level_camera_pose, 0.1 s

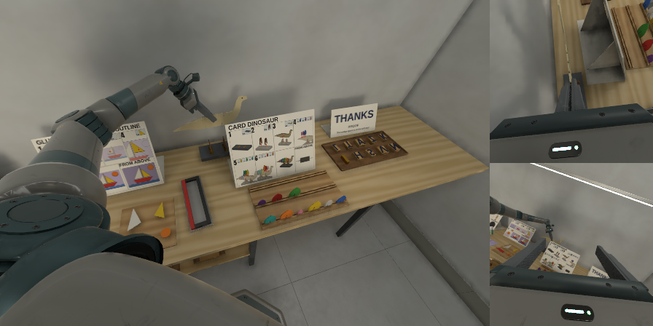R 477 129 60, -53 7 84, 82 -21 54, 128. L -149 549 742, 54 83 16, 29 0 -96, 2. Base. Head 27 49. Camera 776, 0 76 65, 100 0 0
R619532265447507584582479554128 L463637436554583516529500404002 B500500500 E500500

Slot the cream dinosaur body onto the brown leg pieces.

L463652435554583516529500404000
